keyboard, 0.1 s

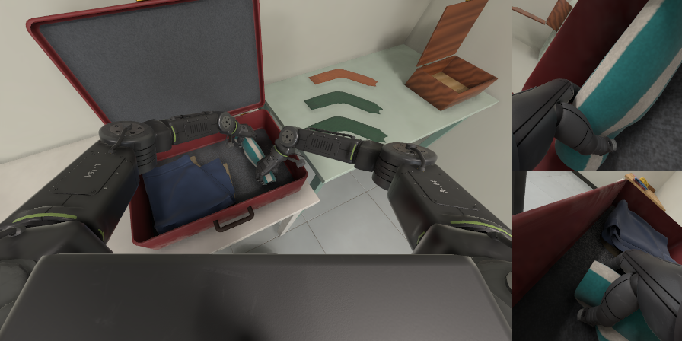R 44 623 313, 5 99 -11, -92 0 -39, 33, tips 13 11 105, 18 57 107, 3 56 107, -11 51 104, -25 52 93. L -40 623 494, -5 99 12, -92 0 -38, 40, tips 13 -11 105, 17 -63 107, 3 -63 106, -11 -59 104, -24 -59 93. Base. Head 0 60. Camera 1416, 0 87 50, 100 0 0

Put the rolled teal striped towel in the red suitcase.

R> r13 s1 e1 z48 thumb 0 -4 -1 index 0 6 -2 middle 0 6 -2 ring -1 6 -2 little 0 3 -2 L> r14 q1 z41 thumb 1 4 -1 index -1 -3 -2 middle 0 -1 0 ring 1 -4 -1 little -1 -8 -3
